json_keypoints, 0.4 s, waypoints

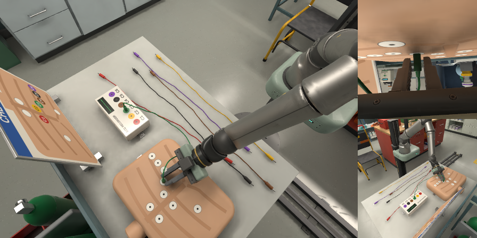R 702 -78 91, 82 -23 -52, 26 97 -2, 18. Camera 766 24 741, -32 -32 -89, -74 67 2
{"arm": {"points": [603.2, -50.2, 153.1, 697.1, -96.7, 91.6, 707.1, -59.8, 90.9]}}

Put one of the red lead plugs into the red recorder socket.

{"arm": {"points": [592.1, -46.8, 167.3, 685.9, -93.8, 106.1, 695.9, -57.0, 105.0]}}
